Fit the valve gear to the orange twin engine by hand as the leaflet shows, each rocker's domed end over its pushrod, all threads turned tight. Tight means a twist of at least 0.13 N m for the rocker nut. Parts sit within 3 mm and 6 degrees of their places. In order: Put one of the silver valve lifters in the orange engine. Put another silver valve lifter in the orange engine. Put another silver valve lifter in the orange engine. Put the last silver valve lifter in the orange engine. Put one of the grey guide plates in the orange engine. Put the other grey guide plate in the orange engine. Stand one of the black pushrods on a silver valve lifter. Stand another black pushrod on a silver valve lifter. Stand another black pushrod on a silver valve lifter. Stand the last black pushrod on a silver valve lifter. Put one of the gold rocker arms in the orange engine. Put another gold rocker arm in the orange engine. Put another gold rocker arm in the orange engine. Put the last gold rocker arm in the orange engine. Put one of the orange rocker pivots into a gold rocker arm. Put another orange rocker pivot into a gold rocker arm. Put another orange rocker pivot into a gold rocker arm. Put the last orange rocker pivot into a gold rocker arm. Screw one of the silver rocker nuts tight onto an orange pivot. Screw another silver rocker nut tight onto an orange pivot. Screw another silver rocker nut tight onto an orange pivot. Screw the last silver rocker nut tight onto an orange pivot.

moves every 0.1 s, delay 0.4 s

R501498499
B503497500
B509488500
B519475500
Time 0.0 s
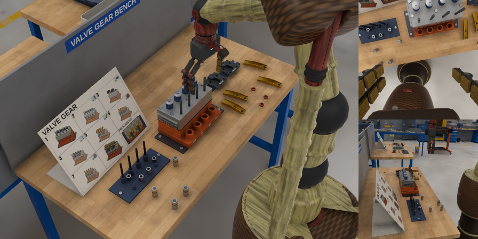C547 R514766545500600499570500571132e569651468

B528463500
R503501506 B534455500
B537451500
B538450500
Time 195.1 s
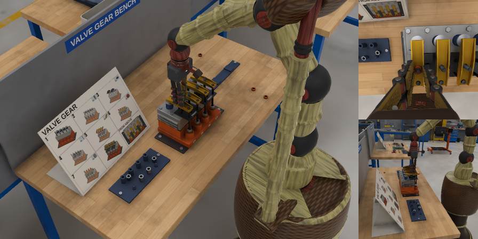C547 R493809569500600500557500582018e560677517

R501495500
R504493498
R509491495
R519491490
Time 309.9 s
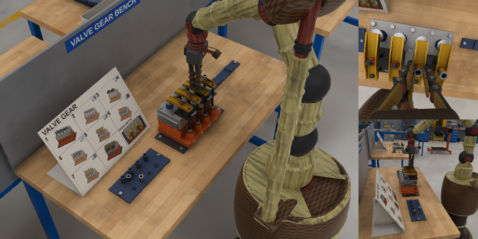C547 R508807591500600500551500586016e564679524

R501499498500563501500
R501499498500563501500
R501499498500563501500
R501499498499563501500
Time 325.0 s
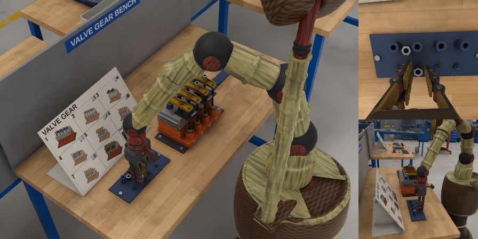C547 R456854513500600500557500582022e520701504

R501497500
R501496500
R503491501
R505484503
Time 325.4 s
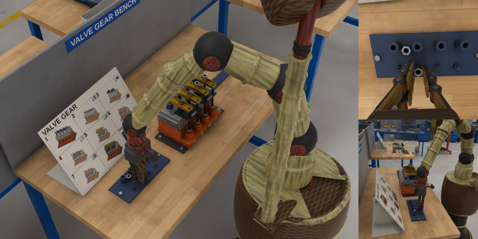C547 R456854513500600500557500582016e520701504

R511475508500496500500
R521468515500489500500
R528464522500477500500
R532462526501464500500
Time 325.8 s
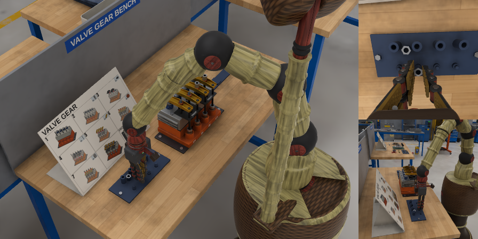C547 R457852513500600500557500582016e521700504

R532463526501455499500
R531465525501451499500
R530467524501451499500
R530468525501451499500
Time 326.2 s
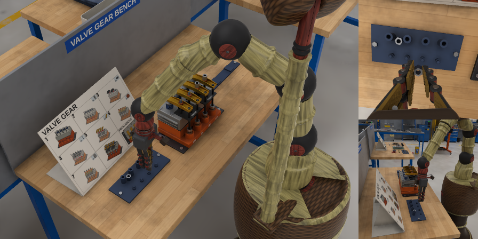C547 R463842518499600499544501590016e532692506

R530468525501451499500
R530468526501450499500
R529470528501450499500
R528471531501451499500
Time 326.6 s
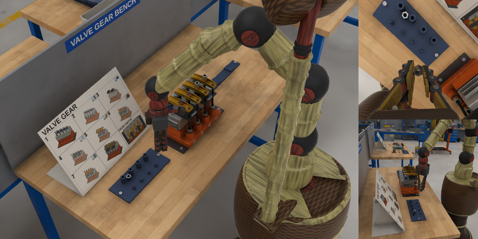C547 R476826530499600499473501596016e547684508

R527473533501451499500
R526475535501451499500
R523477539501450499500
R521479545501450499500
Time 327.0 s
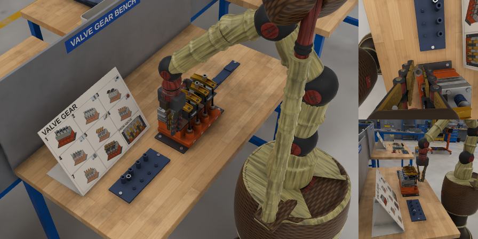C547 R486816539499600499424500564016e560678508

R518484549501455499500
R514489552501465499500
R509494548501478499500
R504498539501489499500
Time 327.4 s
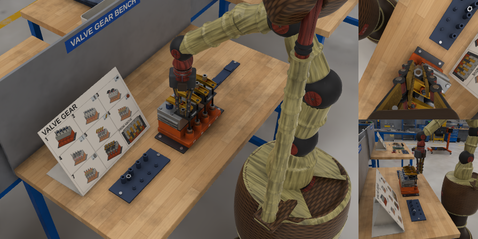C547 R496805555500600499400500493016e568675508

R502500527
R501500514
R501499506
R501499501
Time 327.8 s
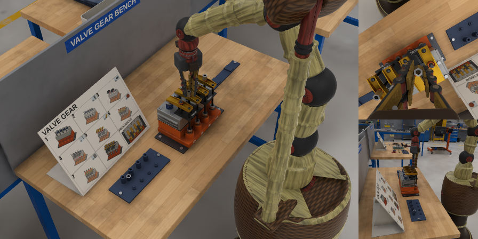C547 R501802575501600499412500453016e566676514

hold
R501499500
hold
hold
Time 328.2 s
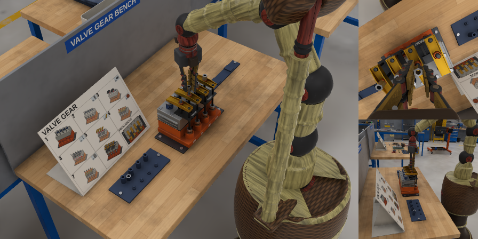C547 R500802580501600500413501451016e564677518

R502500500500500501500
R502502500
R502503500
R502503500500501501500
R501504500
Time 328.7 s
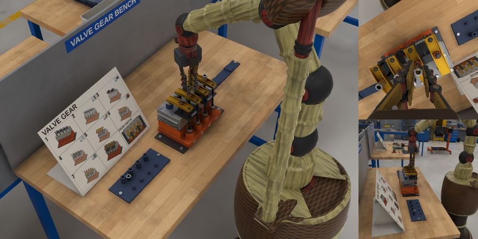C547 R500802580501600500413501451016e564677518

R501504499
R501503499
R502503499
R501499500
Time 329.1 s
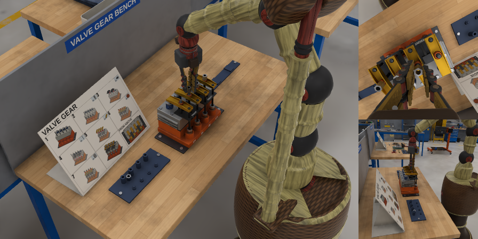C547 R501804580500600500412500452016e564677519

hold
hold
R502499499
hold
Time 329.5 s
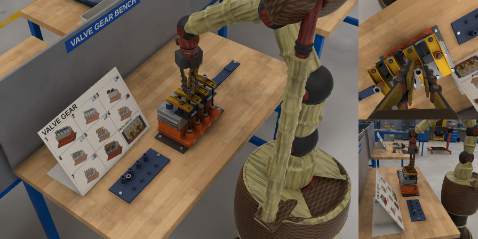C547 R500805580500600500412500452016e564677519

hold
hold
R502499499
R503499499500499501500
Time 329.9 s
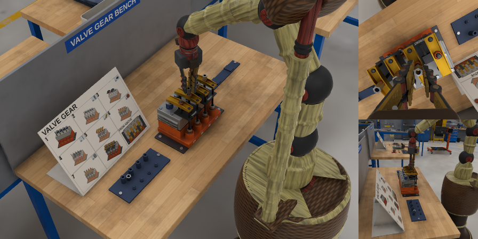C547 R500805580500600500412500452016e564677519

hold
R503499499
R502499500501500500500
hold
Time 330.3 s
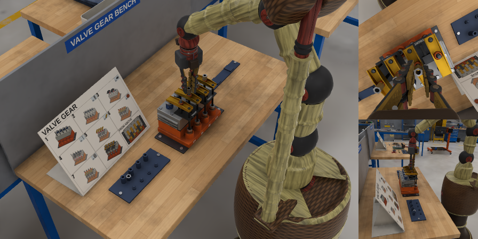C547 R501805580500600500412500452016e564677519

R501500500
R501500500
hold
R501500500
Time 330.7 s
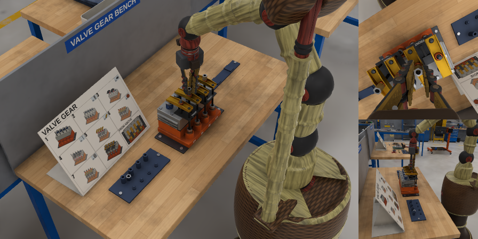C547 R501805580499600500413499451016e564677518

hold
R501500499
hold
R502500500
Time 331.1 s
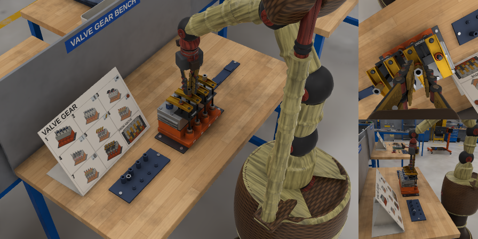C547 R501806580499600501413500451017e564677518

hold
hold
R502500500500523500500
R501501500499546500500
R501501500499559501500
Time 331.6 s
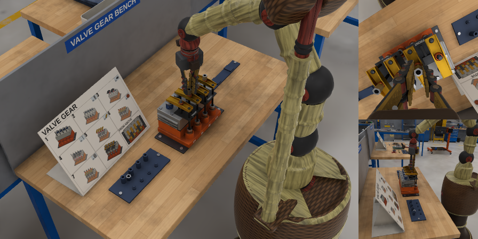C547 R501806580499600501413500451016e564677518

R502501500500560501500
R502501500500560501500
R502501500499560500500
R502501500499560501500
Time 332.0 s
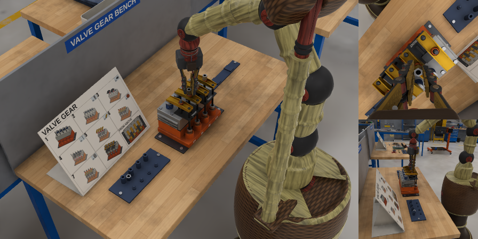C547 R501806580500600501402500479016e564677518

R502501500499560501500
R502501500500560501500
R502501500500560500500
R502501500500560501500
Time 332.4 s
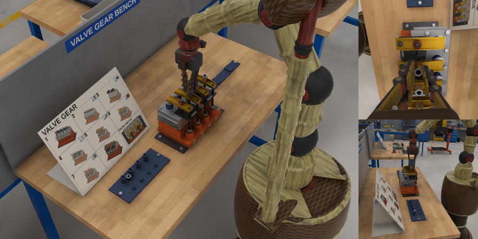C547 R501806580500600501424500565016e564678519

R502501500499561501500
R502501500499561501500
R502501500500560501500
R502501499500560501500
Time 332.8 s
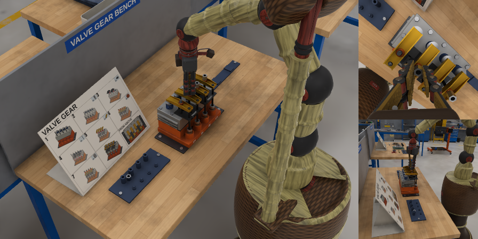C547 R501806580501600501496499600016e563678519

R502501499500560501500
R502501499499560501500
R502501499499560501500
R502501499499560501500
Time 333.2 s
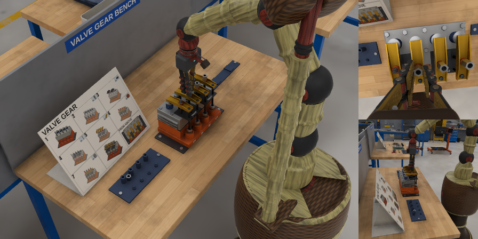C547 R501806580501600500571499571016e563678519

R502501499500560501500
R502501499500560501500
R502501499500560501500
R502501499500561501500
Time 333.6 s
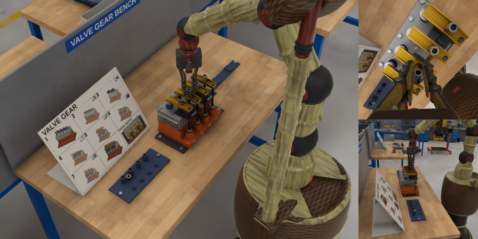C547 R501806580500600500600500496016e563678519

R502501499500561501500
R502501499500560501500
R502501499500560501500
R502501499500560501500
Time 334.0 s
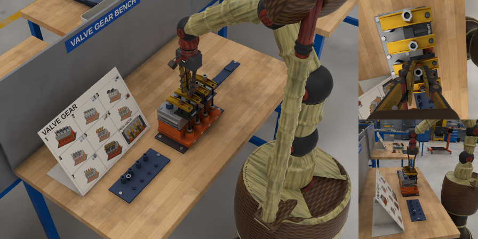C547 R501806580500600500565500424016e563678519

R502501499499556501500
R502501499499537500500
R502501500500516500500
R502500500500504500500
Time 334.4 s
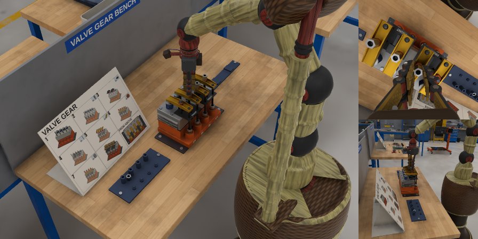C547 R501806580500600500498500400016e563678519

hold
hold
R501498500
hold
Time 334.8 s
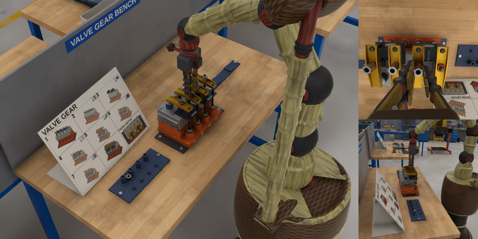C547 R501806580500600500448500415016e563678519

hold
hold
R502499500500500500510
R502499500500500500508
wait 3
R501498500
R501498500500491500500
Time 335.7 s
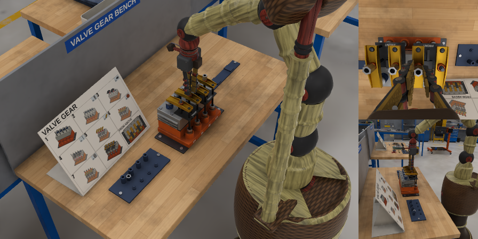C547 R501806580500600500447500415016e563678519

R501499499500468500500
R502500499500448500500
R502500499500439500500
R501499500500438500500
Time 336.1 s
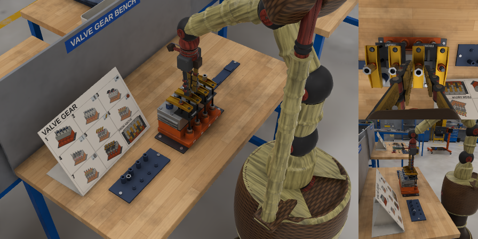C547 R501806580500600500447500415025e563678519

R501499500500437500500
R501498500501437500500
R502498500501437500500
R502498500500437500500
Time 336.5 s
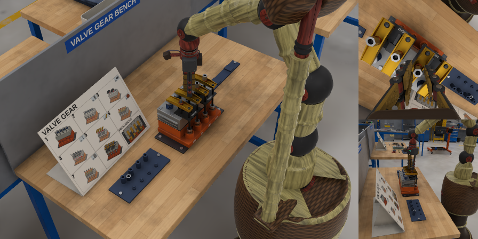C547 R501807580500600500514500401025e563678519

R501498500500437499500
R501499501500437499500
R501499500500437500500
R502499500500437500500
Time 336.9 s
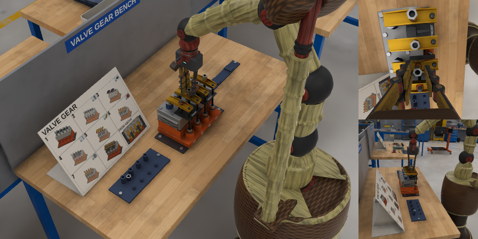C547 R501806580500600500579500438025e564678519

R502498500501437500500
R501498500501437500500
R501498500500437500500
R501498500500437499500
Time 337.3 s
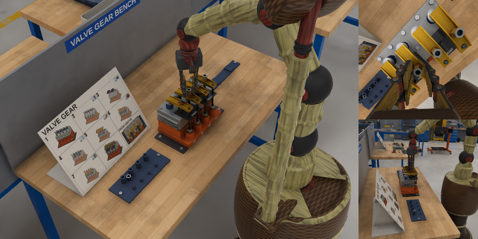C547 R501807580500600500598500521025e563678519

R501498500500437499500
R501499499500437500500
R501499499500437500500
R502498500501437500500
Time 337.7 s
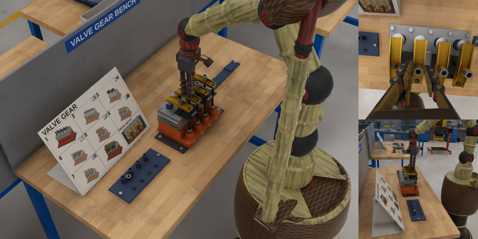C547 R501806580500600500537500593025e563678519

R502498500501437500500
R502498500500437500500
R501499500500437500500
R500498500500446500500
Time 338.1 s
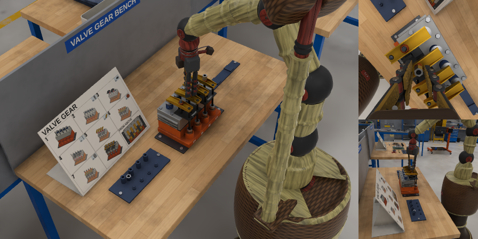C547 R501806580500600500452500588025e563678519

R501499500500469500500
R502498500500489500500
hold
hold
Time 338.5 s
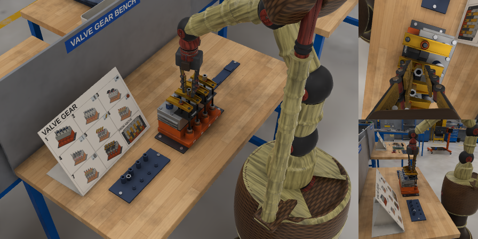C547 R501806580500600500402500520025e563678519

R501499499500500500484
hold
hold
hold
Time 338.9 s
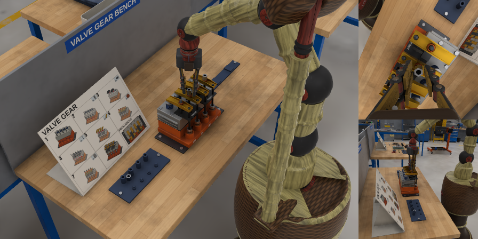C547 R501806580500600499400500503025e563678519

hold
hold
R502498500
hold
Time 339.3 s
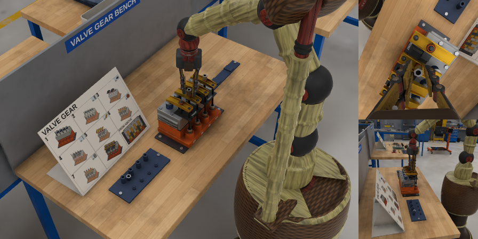C547 R501806580500600499400500503023e563678519

R502498500500502500500
R502498500500520500500
R502498500500543500500
R502498500500558500500
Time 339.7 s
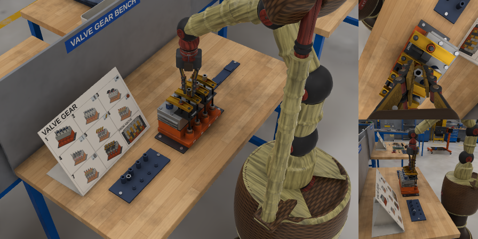C547 R501806580500600499400500503016e563678519

R502498500500562500500
R502498500500563501500
R502498500500564501500
R502498500500564501500
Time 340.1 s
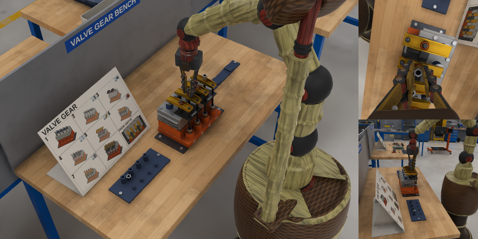C547 R501806580500600500404500530016e563678519

R503498500500563500500
R503498500500563500500
R503498499500563501500
R503498499500564501500
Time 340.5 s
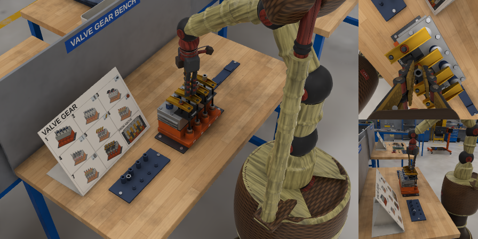C547 R500806580500600500471500596016e563678519

R503498499500563501500
R502498499499563500500
R502498499499563501500
R502498499499564501500
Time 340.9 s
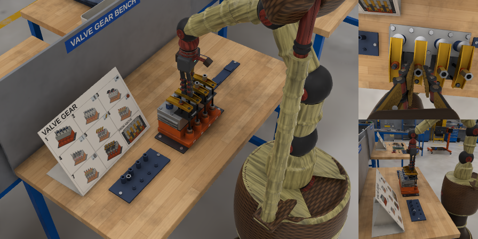C547 R501807580500600500555500584016e563678519

R502498499499563501500
R502498499499563501500
R502498499500563501500
R501498499500564501500
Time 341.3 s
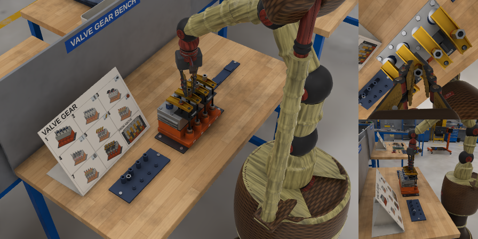C547 R501807580500600501597500523016e563678519

R501498499500564501500
R501498499500563501500
R501498499500563501500
R501498499500563501500
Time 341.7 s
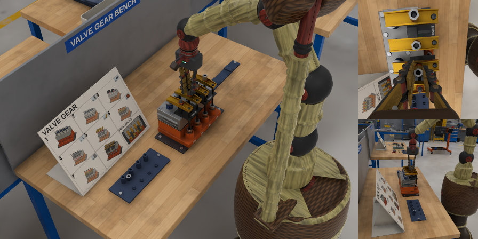C547 R501807580501600500580500440016e563678519

R501498499500562501500
R501498500500543501500
R501498500500520501500
hold
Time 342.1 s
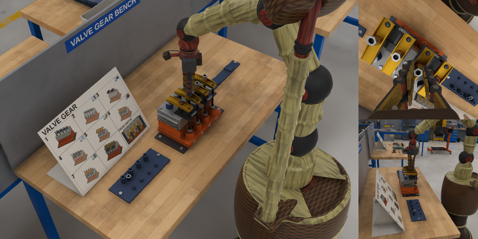C547 R501807580501600500494500400016e563678519

hold
R501498500500500500510
R501498500500500500509
hold
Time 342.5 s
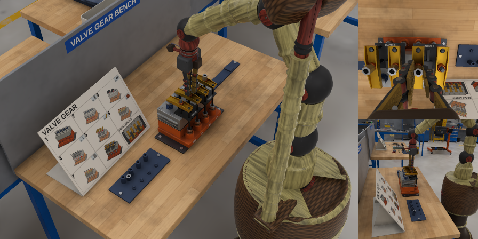C547 R501807580501600500447500415016e563678519

hold
hold
hold
R502499499500498501500
